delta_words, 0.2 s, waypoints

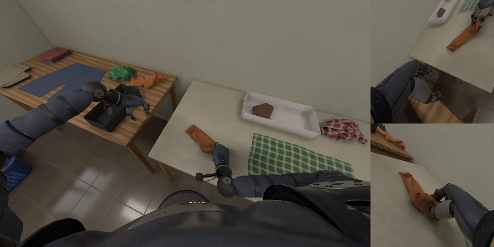R 151 626 256, 4 88 47, 5 -47 88, 2, tips 17 46 120, 22 64 126, 4 63 125, -13 57 122, -28 59 110. L -227 491 394, 0 100 0, -82 0 -57, 50, tips 15 -14 125, 21 -79 125, 4 -79 125, -13 -80 122, -27 -82 109. Base. Head -8 55. Camera 1467, 0 82 57, 100 0 0

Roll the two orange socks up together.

R left 1 up 7 away 1 tipnear 5 ccw 2 close 2t503525486i498478491m500489495r500500500l500500500 L right 0t500500500i500500500m500500500r500500500l500500500 B500500500
